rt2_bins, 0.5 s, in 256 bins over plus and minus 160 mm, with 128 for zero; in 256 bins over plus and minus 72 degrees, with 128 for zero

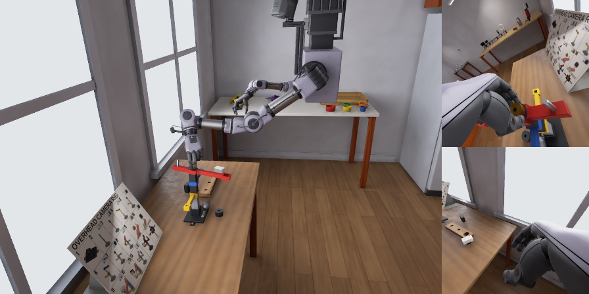R 460 -352 299, -8 46 -88, 99 17 0, 48, tips 15 16 124, 23 78 126, 5 79 125, -11 40 66, -27 38 59. L 585 463 284, 0 0 -100, 42 -91 0, 23, tips 16 -30 123, 22 -67 125, 5 -68 125, -11 -40 64, -27 -38 57. Base. Camera 178 1701 897, 19 -90 -38, -98 -19 -5

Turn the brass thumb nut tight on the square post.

0 128 128 128 128 128 128 128 128 128 128 128 128 128 128 128 128 128 128 128 128 128 128 128 128 128 128 128 24 236 128 127 127 128 131 127 128 131 127 128 128 125 128 128 126 128 128 128
